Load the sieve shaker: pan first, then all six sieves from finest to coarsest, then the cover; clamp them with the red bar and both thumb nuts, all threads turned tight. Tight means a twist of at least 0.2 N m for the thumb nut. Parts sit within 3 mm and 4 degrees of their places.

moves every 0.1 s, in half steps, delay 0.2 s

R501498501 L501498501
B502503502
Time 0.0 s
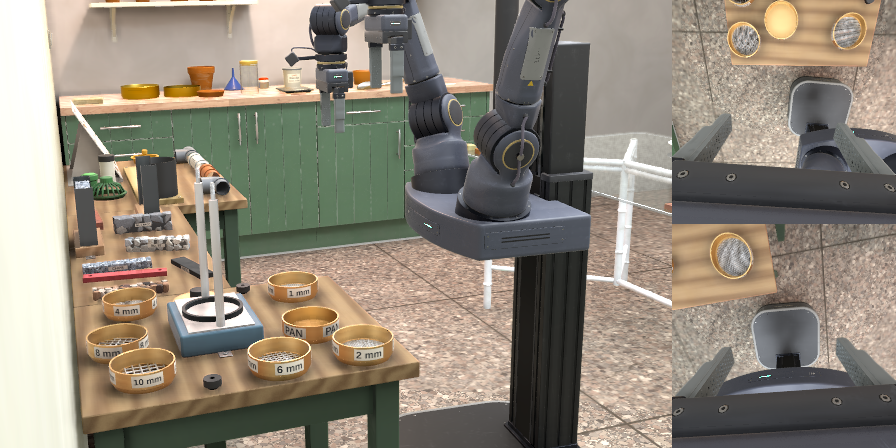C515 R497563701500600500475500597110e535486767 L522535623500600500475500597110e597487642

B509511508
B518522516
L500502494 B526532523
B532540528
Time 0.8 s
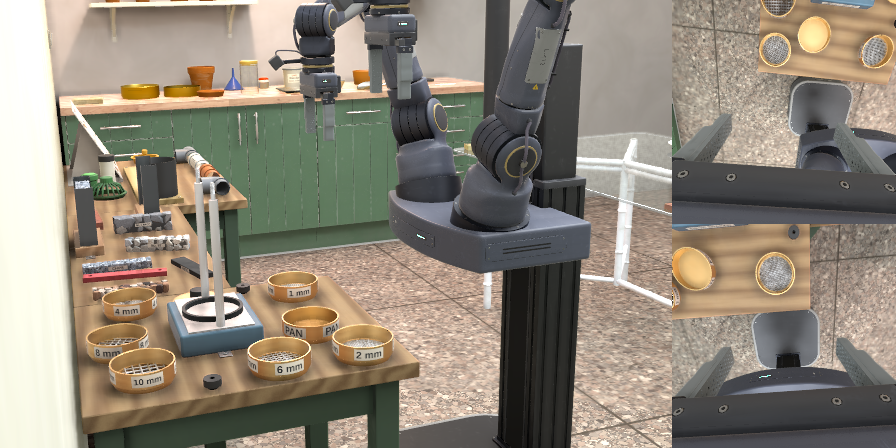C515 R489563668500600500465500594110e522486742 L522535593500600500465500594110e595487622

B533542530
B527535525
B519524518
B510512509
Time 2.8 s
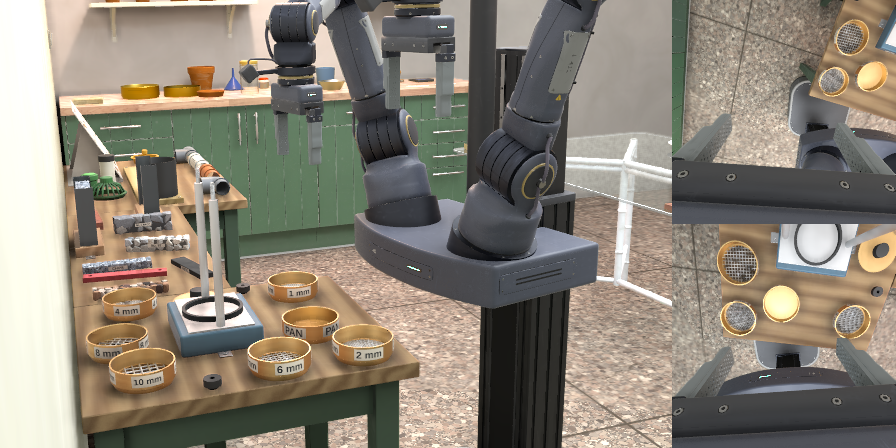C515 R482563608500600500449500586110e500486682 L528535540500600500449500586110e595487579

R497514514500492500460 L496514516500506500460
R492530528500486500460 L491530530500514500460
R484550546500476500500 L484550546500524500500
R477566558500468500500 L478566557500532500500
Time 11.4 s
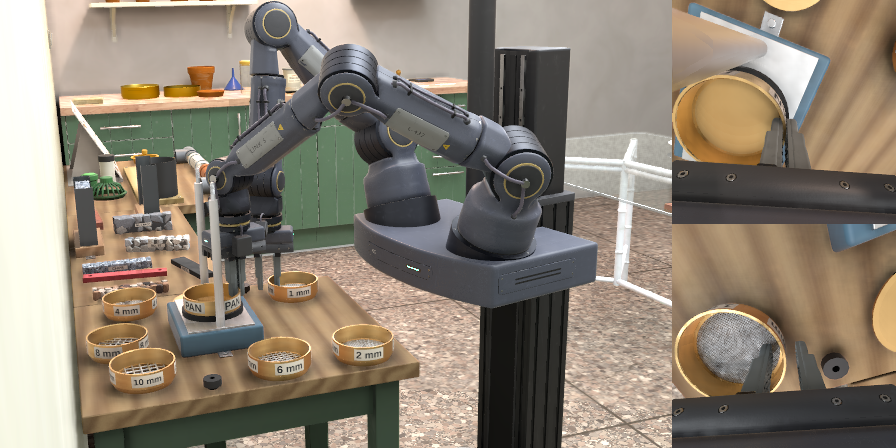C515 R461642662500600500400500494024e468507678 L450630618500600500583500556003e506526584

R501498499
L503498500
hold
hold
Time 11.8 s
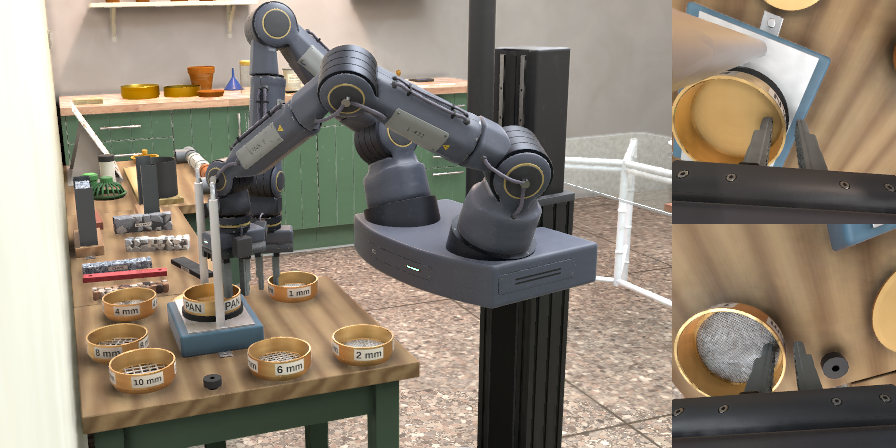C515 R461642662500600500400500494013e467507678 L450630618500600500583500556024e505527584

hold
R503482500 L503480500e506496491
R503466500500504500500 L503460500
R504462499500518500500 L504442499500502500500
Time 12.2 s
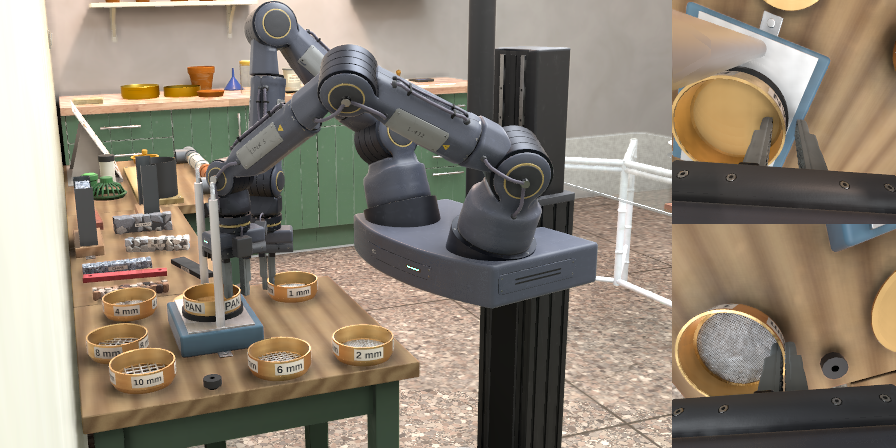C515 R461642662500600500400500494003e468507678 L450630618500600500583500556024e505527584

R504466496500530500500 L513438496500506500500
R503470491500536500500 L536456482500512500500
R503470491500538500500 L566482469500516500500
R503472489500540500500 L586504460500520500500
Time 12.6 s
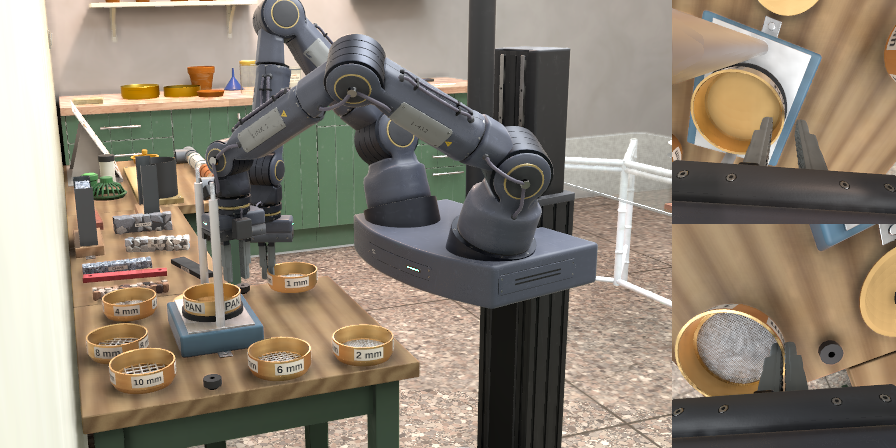C515 R461635662500600500400500505003e472502683 L451620617500600500584500554024e509522582

R503472486500540500500 L594514454500522500500
R501474484500538500500 L600518452500522500500
R500476483500538500500 L597516454500518500500
R501476482500538500500 L598514456500518500500
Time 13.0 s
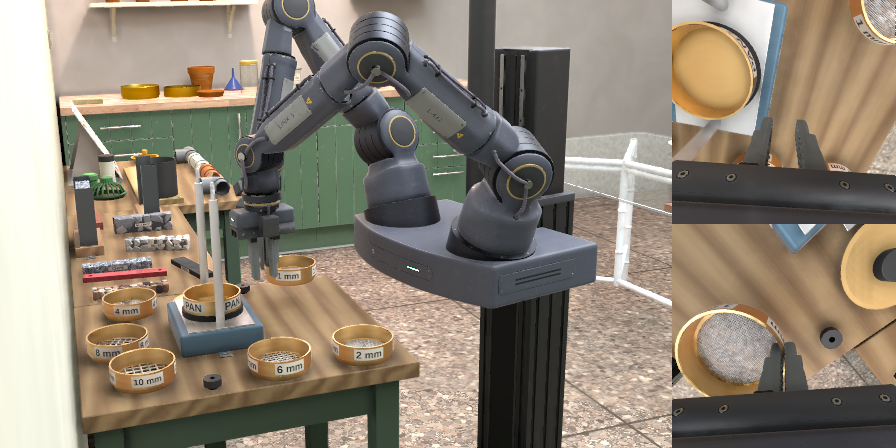C515 R461630659500600500406500534003e477498684 L467619610500600500591500542024e519513574

R501476479499538499500 L597512454500518500500
R501478479499538499500 L597512454501518499500
R498478479500538500500 L597514454500518497500
R498480479500538500500 L597516454499516499500
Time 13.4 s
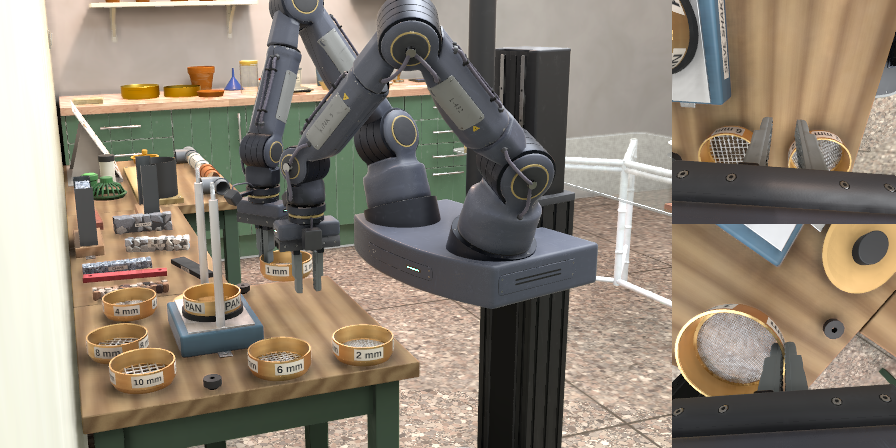C515 R461625655500600500419500558003e481496684 L488623600499600500596501529024e530507567

R497480477500538500500 L598516456500516500500
R497482477500538500500 L590514459500516500500
R498484476500538500500 L581512462500516500500e541492478
R497484475500538500500 L565510471500514500500e532494481
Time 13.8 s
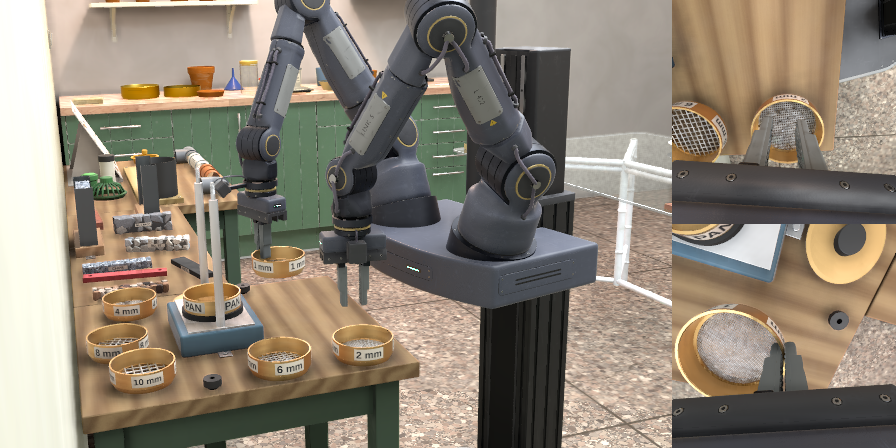C515 R460621651500600500439500579003e484494681 L508626590500600500599500517024e541502561

R495484473500538500500 L545508482500508500500e520498488
R494486475497540500500 L521504493499504499500
R494488475497538500500 L507500498
R494488475500538500500
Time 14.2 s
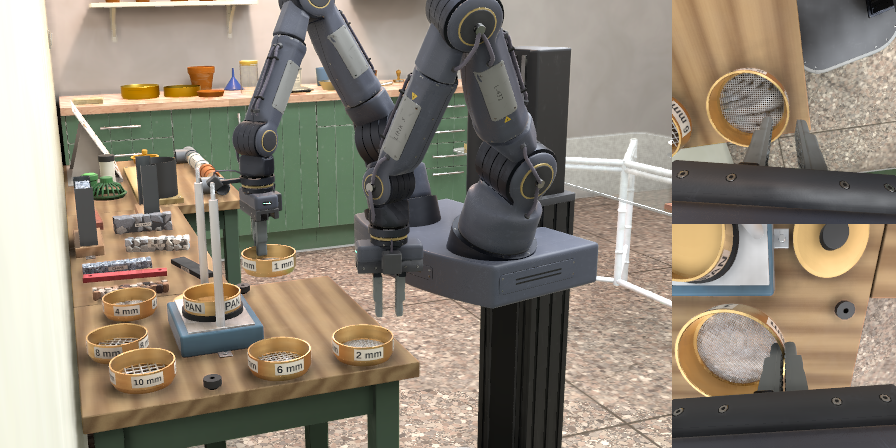C515 R459618645500600501463499593003e486493677 L522629584500600500600500507024e548501558

R495490473500538500500
R494492472499540501500
R492492473499540501500
R492494473500538500500
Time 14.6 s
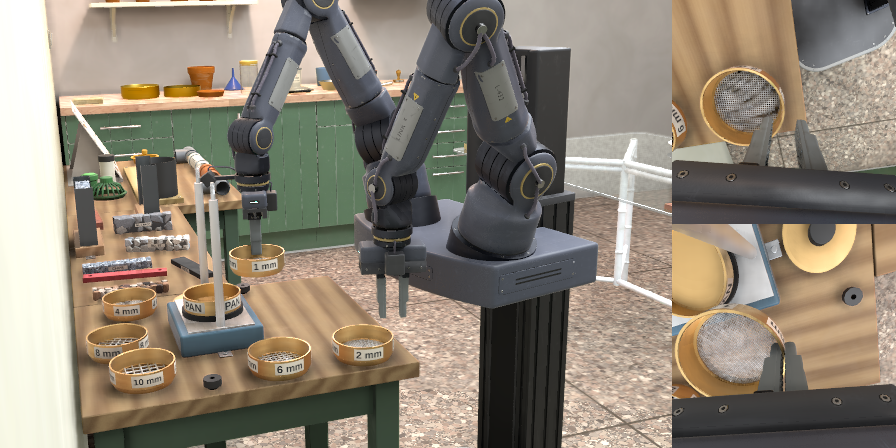C515 R458616640500600500491500600003e488493673 L522629584500600500600500506024e548501558

R495496473499538499500
R494498472497538500500
R492498473499538501500
R492498473500538500500
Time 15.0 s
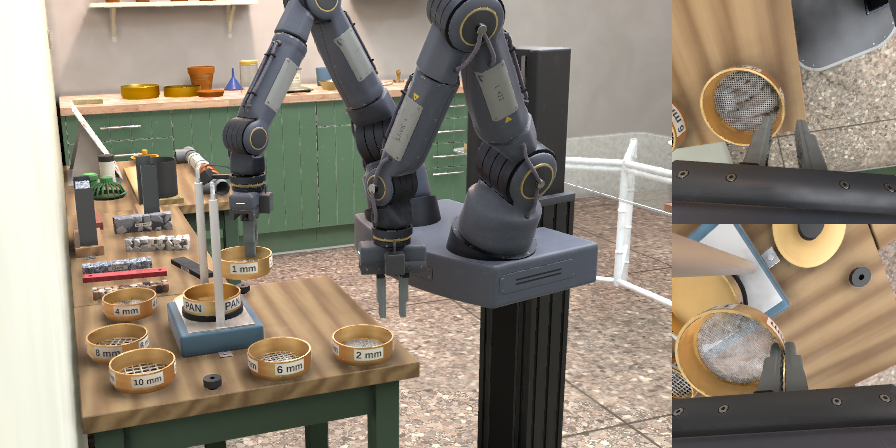C515 R456615633500600500520500598003e489494667 L522629584500600500600500506024e548501558

R492498473500538500500
R492500473499538501500
R492500473499538501500
R492500473500538500500
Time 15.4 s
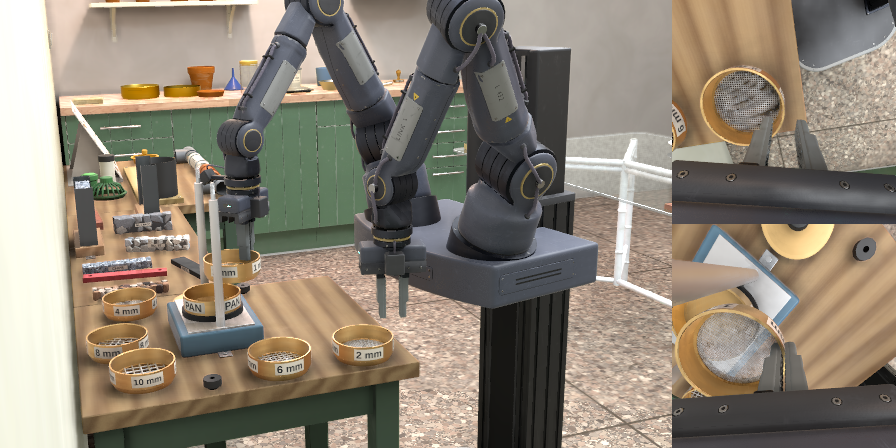C515 R454615628500600500547500588003e490495661 L522629584500600500600500507024e548501558

R490498473500538500500
R491498475499536501500
R491498478499534501500
R494498483499526501500
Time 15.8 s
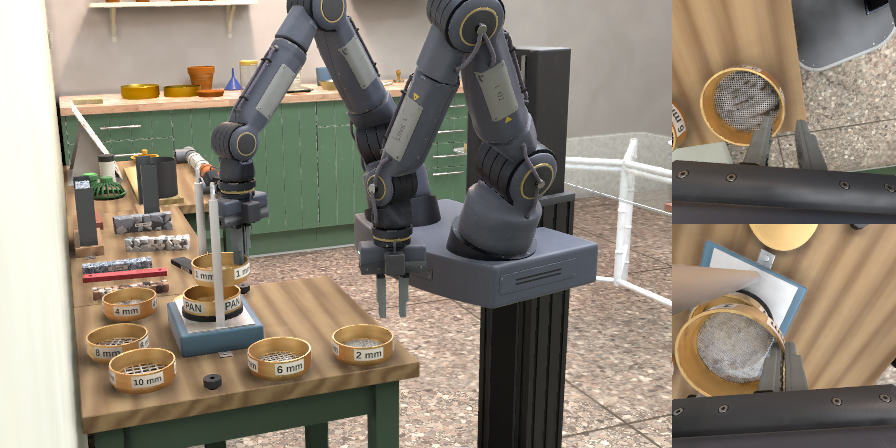C515 R452615622500600500570500572003e492497655 L522629584500600500600500507024e548501558

R494498489499518501500
hold
R500498500
R501498501500500500500
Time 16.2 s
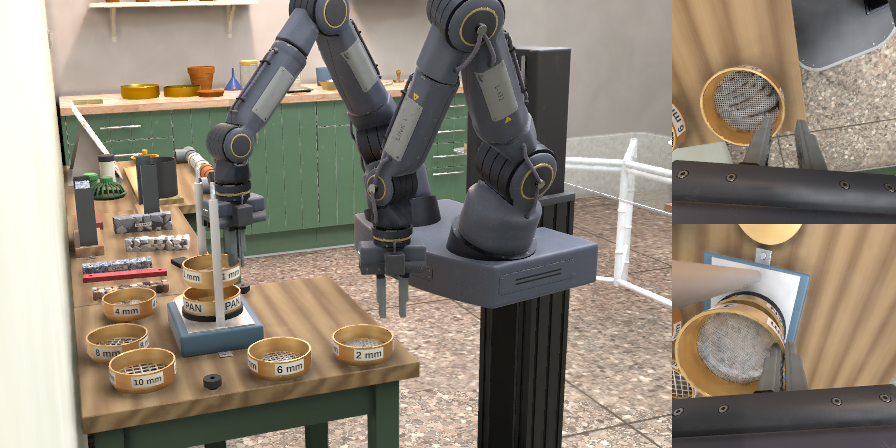C515 R451615618500600500582500557003e493499651 L522629584500600500600500507024e548501558

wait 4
R500498503
hold
hold
hold
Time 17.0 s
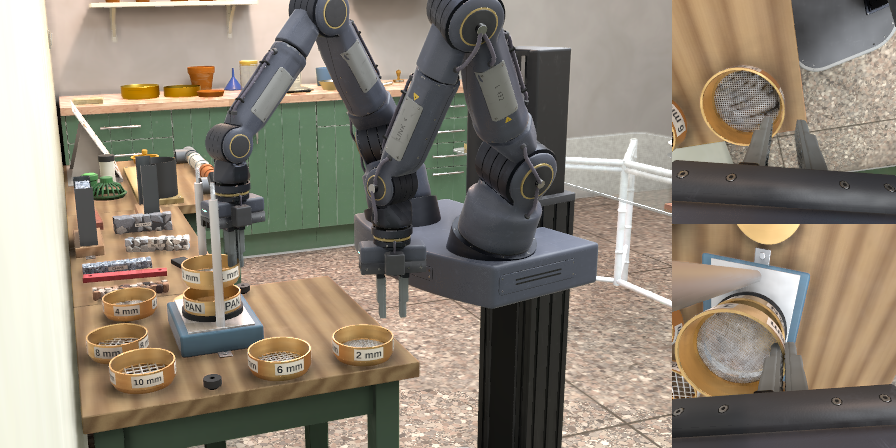C515 R450616618500600500583500556003e493499650 L522629584500600500600500507024e548501558

R501510501 L501518501
R501524501 L500536500
R499528501 L499546501
R501522501 L500548500
R501518501 L501540501
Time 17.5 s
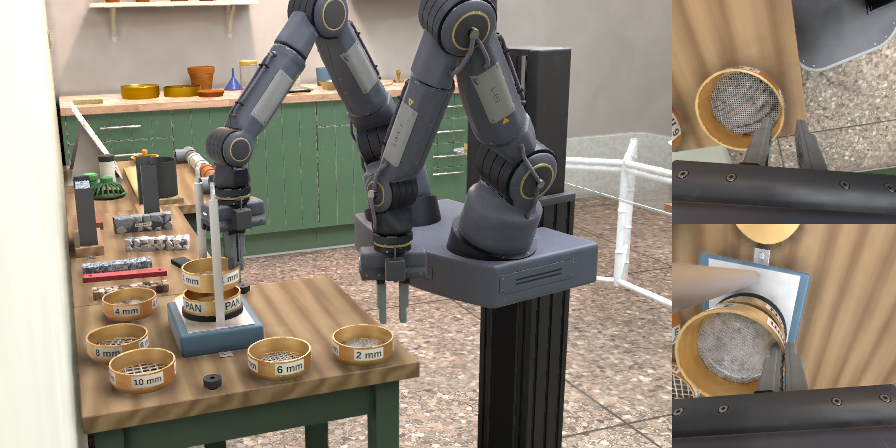C515 R451618618500600500583500556003e492500649 L522632584500600500600500507024e543503558

R501516501 L503530503
R501508501 L501514501
L501504501
L501500501
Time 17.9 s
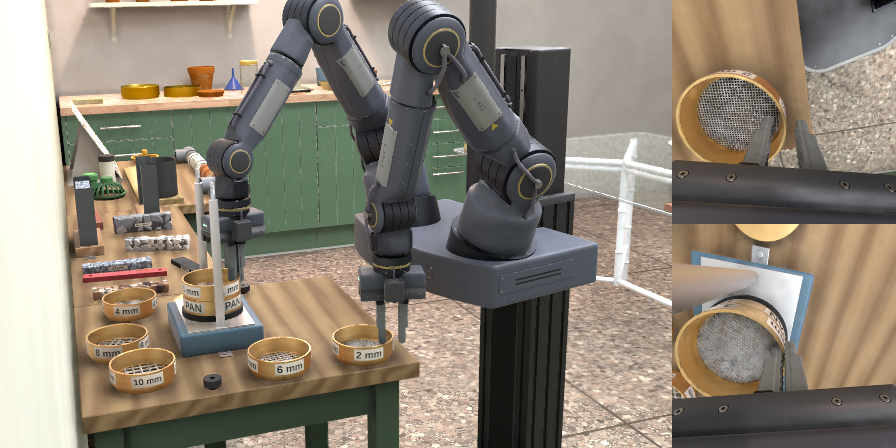C515 R450623618500600500583500556003e490503647 L522641584500600500600500507024e533509559

hold
hold
R501502501500500500522 L501498501500500500476
hold
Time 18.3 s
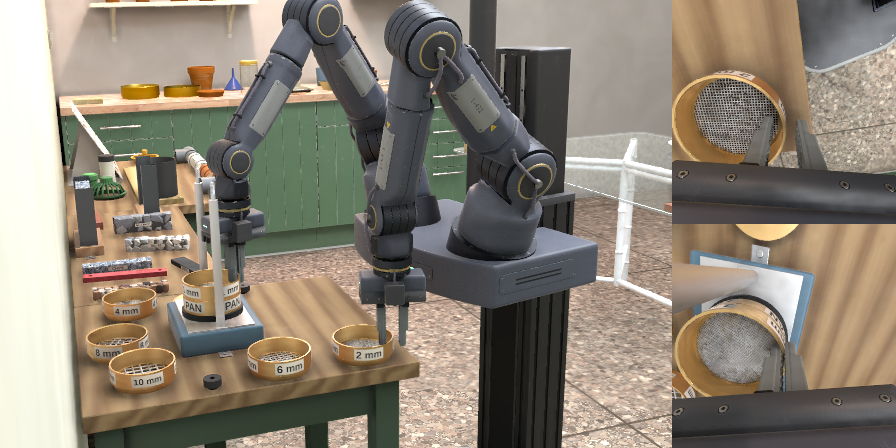C515 R450623617500600500583500556003e490503647 L522642584500600500600500507024e533510559

hold
hold
hold
hold
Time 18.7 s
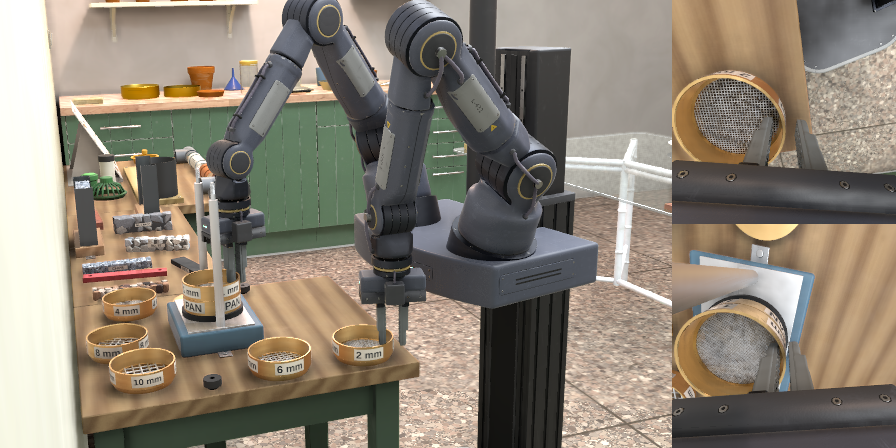C515 R450623617500600500583500556017e490503647 L522642584500600500600500507020e533510558

L501500501
hold
hold
R500478503 L501480501
R500454500 L496458504500498500500
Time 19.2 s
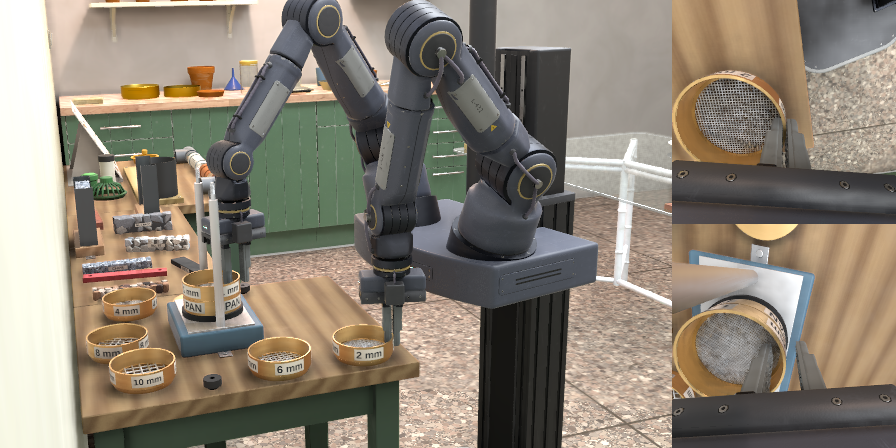C515 R450623618500600500583500556025e489503647 L522642584500600500600500507003e533510558

R499426496500494500500 L476440516499494501500
R491410489500488500500 L452432526499492501500
R470410471500482500500 L430436538500490500500
R448420453500480500500 L416444544501488501500
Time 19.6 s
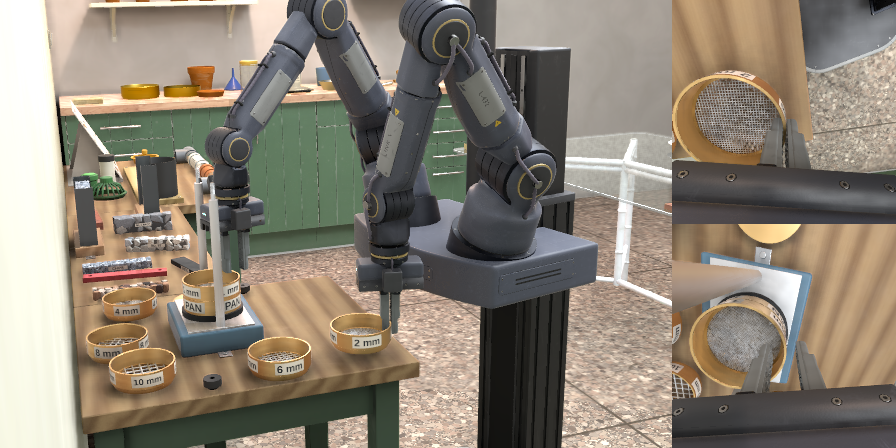C515 R450615617500600500582500557025e493499651 L520634585500600500600500509003e539504560

R426440448500480500500 L410446547501488501500
R412464459500482500500 L412444545500490500500
R401492485500484500500 L412442545500490500500
R397520512500484500500 L410442547501490501500
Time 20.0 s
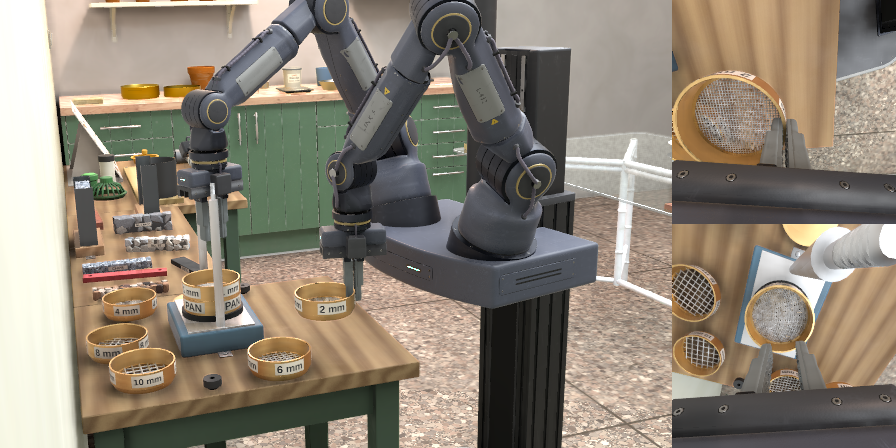C515 R440598608500600500574500568025e491499652 L503622593500600500599500516003e540502562

R403542534500486500500 L410452553501490501500
R413552544499486501500 L411464558499492501500
R420558548499484501500 L409478560499492501500
R423564551499484501500 L406488557500490503500
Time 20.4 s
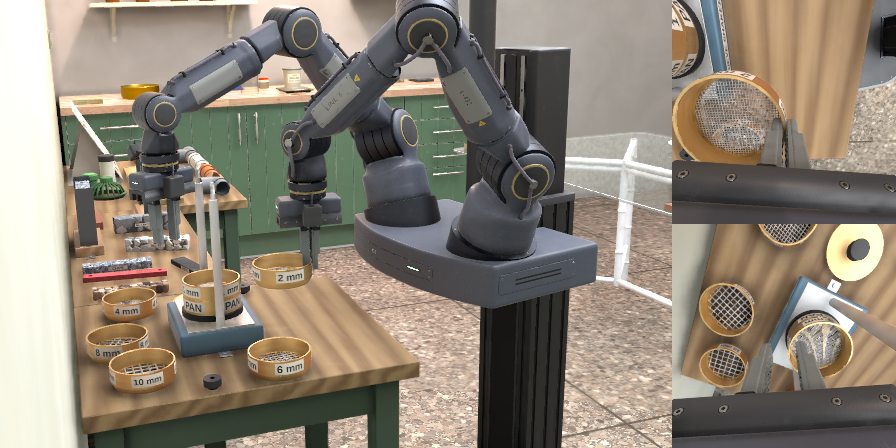C515 R419601609501600501565499576025e478510649 L484611603501600500597499524003e534503567

R425568549499484501500 L403498543500492503500
R429566548500484500500 L407502524500494503500
R432564548501482501500 L425502508501494501500
R439558544500482503500 L449500498
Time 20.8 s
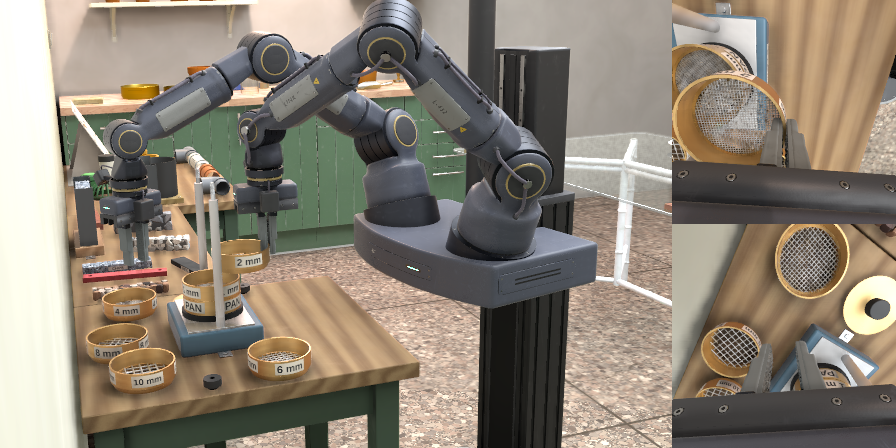C515 R402614619500600500556500583025e465522652 L464608614501600500596499529003e520510576

R457542533499488501500 L477498495499498501500
R472528523500492500500
R487514510
hold
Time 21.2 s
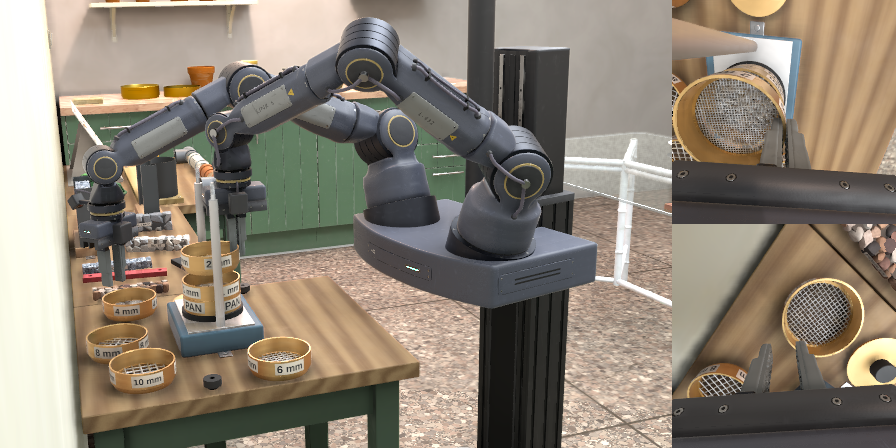C515 R388627628500600500546500589025e455536656 L452609615501600500595499532003e513516580

hold
hold
hold
hold
R503496500
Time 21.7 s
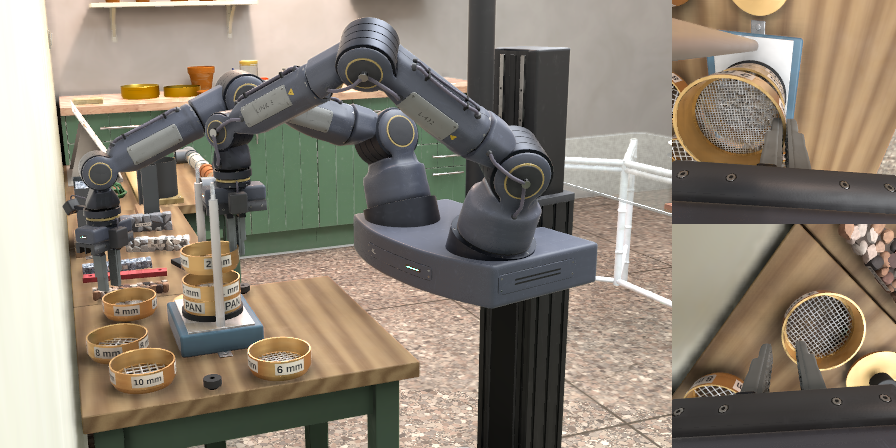C515 R387629630500600500545500590025e454539656 L452609615501600500595500532003e513516580

R504496499
hold
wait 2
R501516499 L501510499
R503534497 L501522499
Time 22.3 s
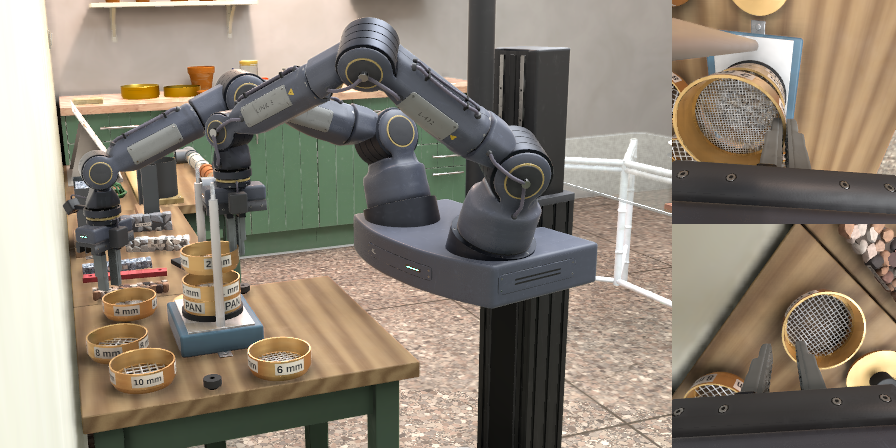C515 R387629629500600500545500590025e454538656 L452609615501600500595500532003e513516580

R504548499500498500500 L503528497
R503548500 L501522499
R503542500 L501518499500500503500
R503530500 L503514500
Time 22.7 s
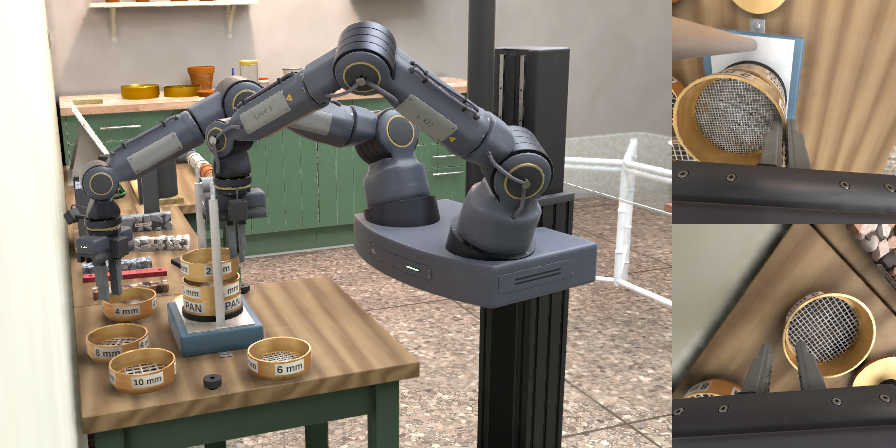C515 R387635629500600500544500590025e453542656 L452613615501600500595499532003e512518580

R503512500 L503508500
L503502500
hold
hold
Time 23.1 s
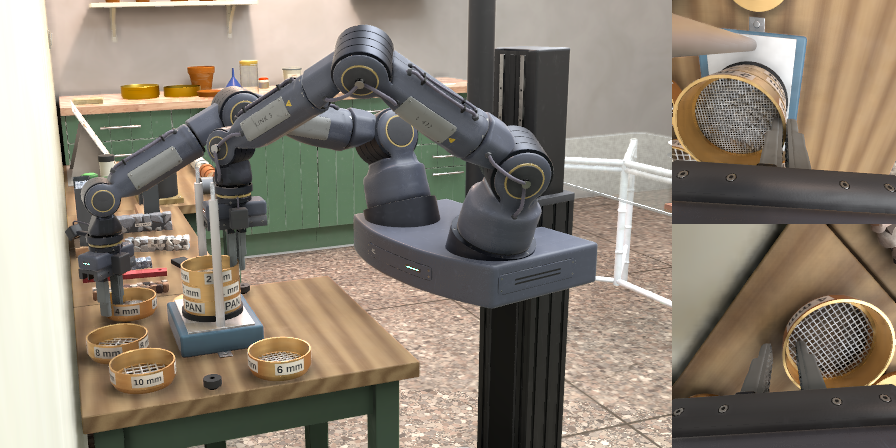C515 R387642629500600500544500590025e452547655 L452616614500600500595500532003e511519580

R503498500500500500476 L503502500500500500521
hold
hold
hold
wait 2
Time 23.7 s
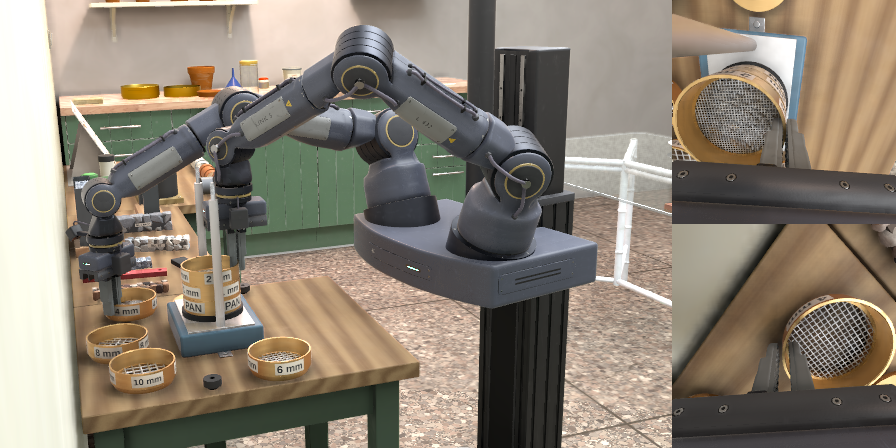C515 R387642629500600500544500590003e452547655 L452616614500600500595500532009e511519580

hold
hold
R501478501500502500500 L503478500
R503458500500506500500 L504456499
R507436493501516501500 L507438498500502500500
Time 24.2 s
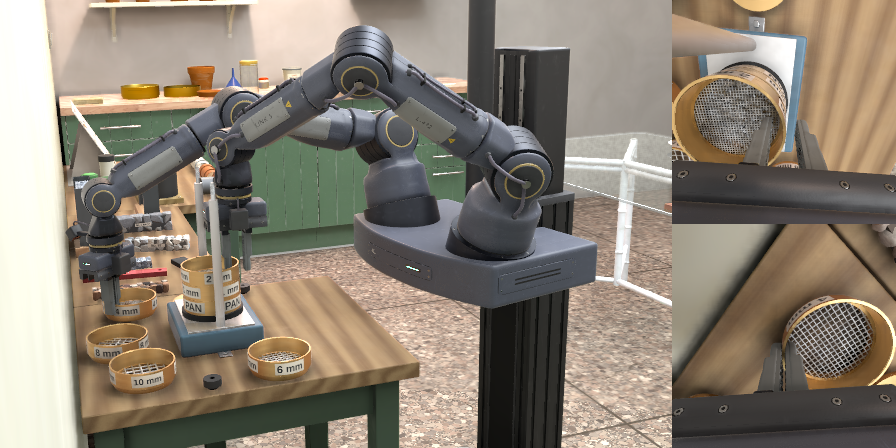C515 R387642629500600500544500590003e452547655 L452616614500600500595500532024e511519580

R514424486501526501500 L515436493500504500500
R522420474500534500500 L538468478500506500500
R526426467500536500500 L562512459500506500500e533482457
R526428461501536499500 L568538441500506500500
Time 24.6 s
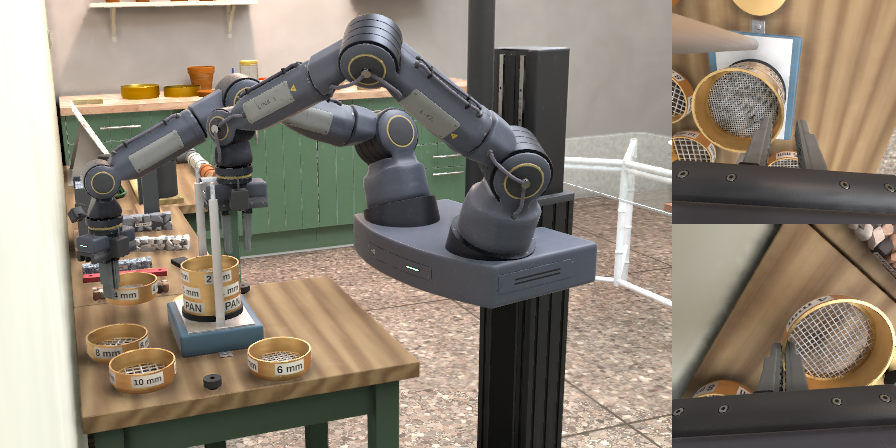C515 R388631628500600500554500584003e454539655 L453605614500600500595500531024e516514579

R525428457501538499500 L565548424
R523428456500538500500 L548550410
R527426454500538500500 L527550401
R543430453500536500500 L504548398500498500500
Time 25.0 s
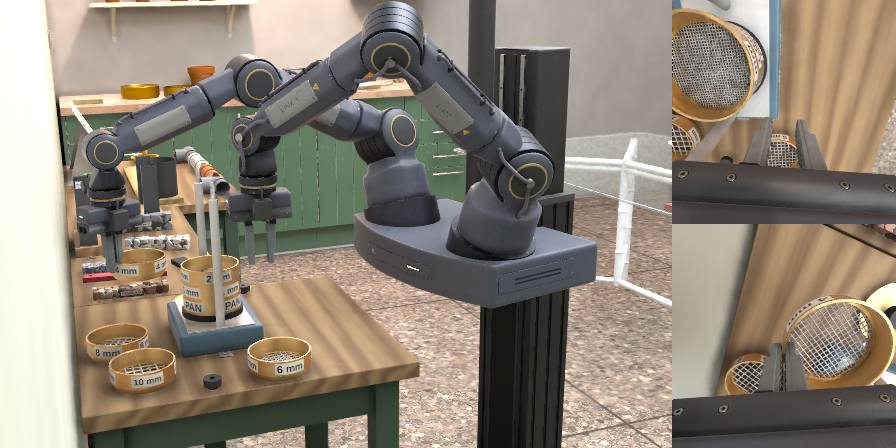C515 R393616620500600500574500567003e460531651 L465611603500600500596500527024e523510569

R561440451500536500500 L487546398500496500500
R584462459500530500500 L476542407500494500500
R599486473501524499500 L472538417500494500500
R604498487501518499500 L476530435
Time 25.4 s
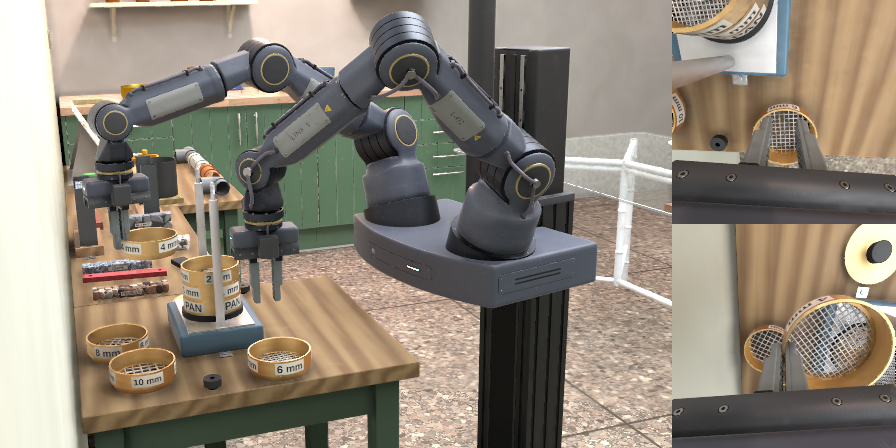C515 R401602610500600499590500544003e468522647 L467622581500600500596500529024e526515559

R596504495501510499500 L482520455499496501500
R572502503 L491508480
R550502506
R524500507
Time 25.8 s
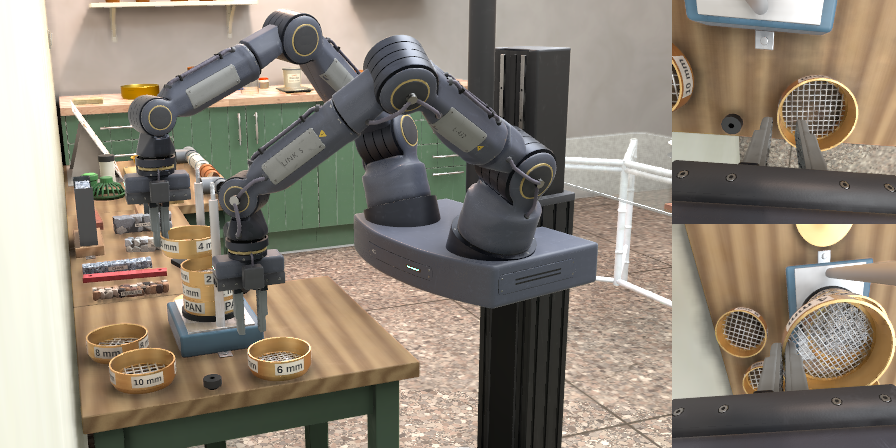C515 R421601605500600500595500532003e481509646 L462628567500600500595500532024e524523554

hold
hold
hold
hold
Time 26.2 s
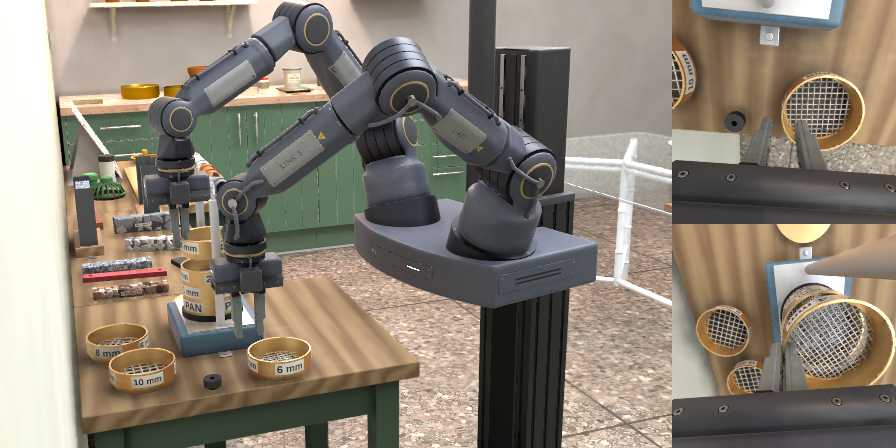C515 R428602606500600500595500532003e485506646 L462629566500600500595500532024e524523554

hold
hold
L500498503
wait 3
R500510503 L500516500
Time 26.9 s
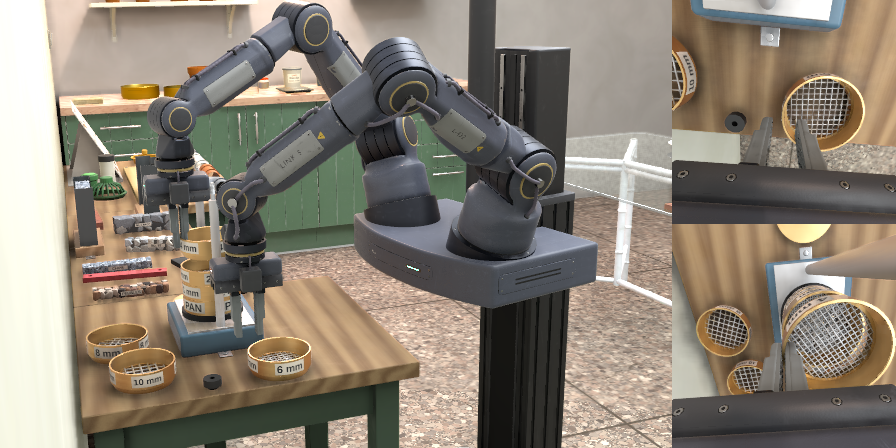C515 R428602606500600500595500532003e485506646 L461629566500600500595500532024e524523554

R501524504 L501534499
R503528503 L501546499
R503520503 L501548501
R501516501 L501542501
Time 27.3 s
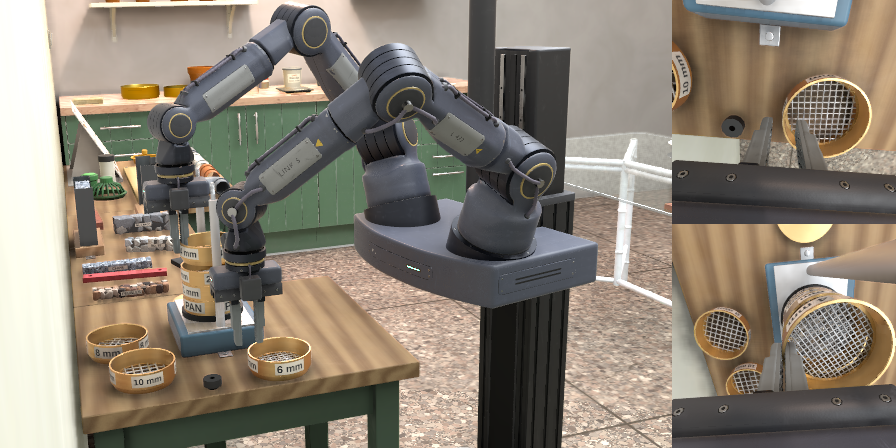C515 R427605607500600500595500532003e484507646 L461633566500600500595500532024e522525553

R501514501 L503530500500500500500
R503508500
L500502500
hold
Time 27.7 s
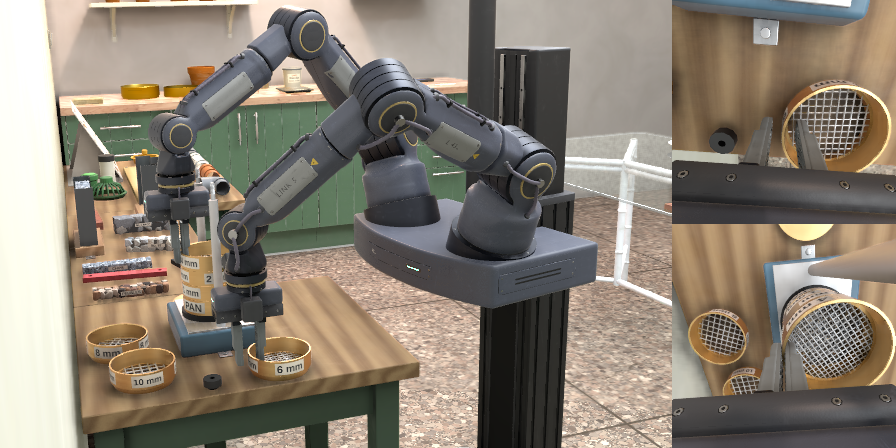C515 R427609606500600500595500532003e483509645 L461642566500600500595500532024e519530553

hold
R503502503500500500521 L501498501500500500476
hold
hold
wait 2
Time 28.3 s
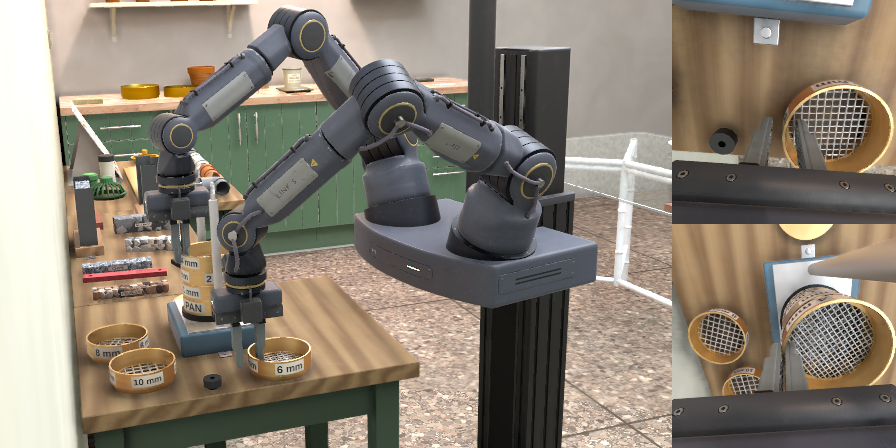C515 R428609606500600500595500532003e483509645 L461642566500600500595500532024e519531553

hold
hold
hold
R501480501 L501480501
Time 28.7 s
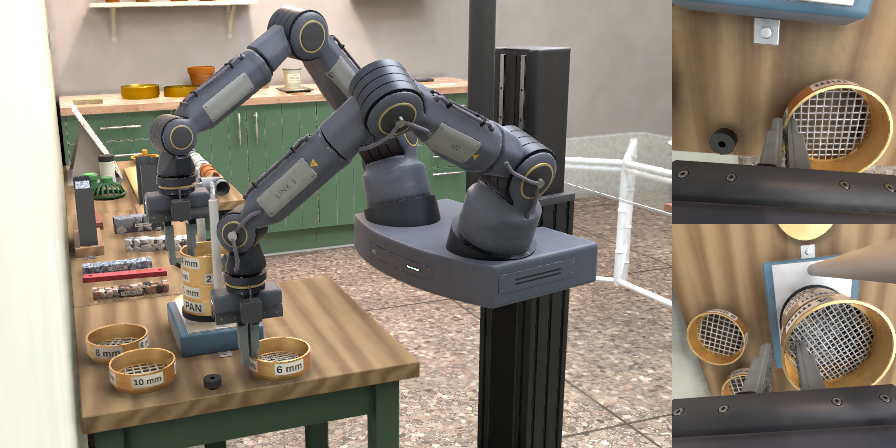C515 R428609607500600500595500532024e483509645 L461642566500600500595500532003e519531553

R499458501 L504456504500502500500
R499438501 L512432522500504500500
R493434504500498500500 L522420543500506500500
R466454518500496500500 L527420565499508499500
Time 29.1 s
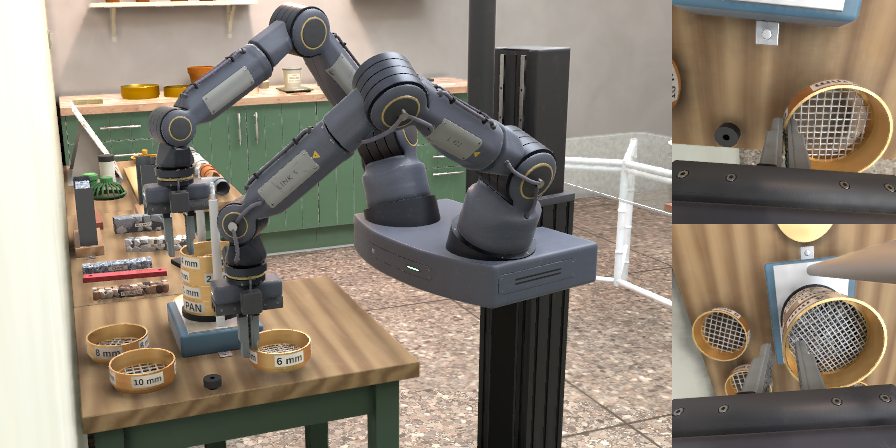C515 R427604607500600500595500532024e484508646 L462636566500600500595500531003e520528553

R438480535500496500500 L530428579500508497500e520452525
R430504561500496500500 L524434587501506499500e517460528
R436514580 L519432590e512462534
R455516593 L510432588500502500500
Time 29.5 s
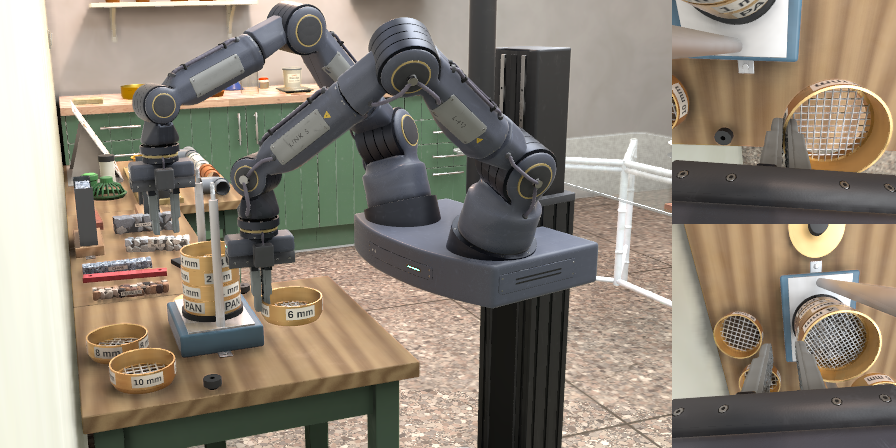C515 R418596611500600500594500534024e482507649 L467621580500600500596500526003e526516558

R465518602 L497428589
R472520604 L480430584
R471520602500502500500 L463430576
R468522600500504500500 L437438559
